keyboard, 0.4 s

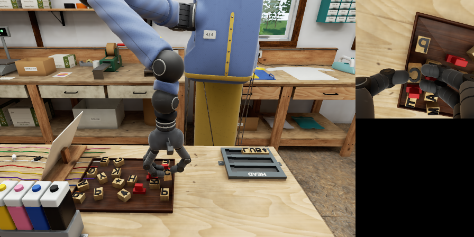R -36 493 584, 0 100 1, -99 0 -14, 18, tips 0 -21 159, 15 20 160, -15 20 161. Base. Camera 554, 0 44 90, 100 0 0

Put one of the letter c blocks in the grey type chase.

> d2 r4 w1 x15
